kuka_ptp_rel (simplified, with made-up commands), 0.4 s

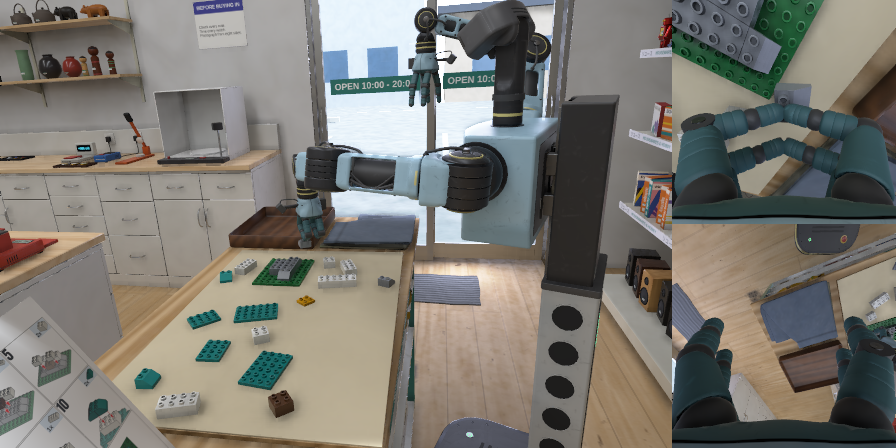R joints 2 140 27 92 -36 107 113, 359 -311 426, 0 0 -100, 0 100 0, 112, tips 19 -66 131, 19 66 131, -19 66 131, -19 -66 131. L joints 94 12 -103 64 -81 80 10, 559 52 67, 0 0 -100, 76 -65 0, 0, tips 19 6 109, 19 -7 109, -19 -5 108, -19 6 108. Torso joints 650. Base. Camera -171 1039 518, 52 -80 -31, -85 -53 -6

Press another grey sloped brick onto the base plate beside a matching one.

L: PTP_REL {A1 0.64, A2 3.72, A3 -0.94, A4 1.03, A5 0.62, A6 -0.13, A7 24.71}
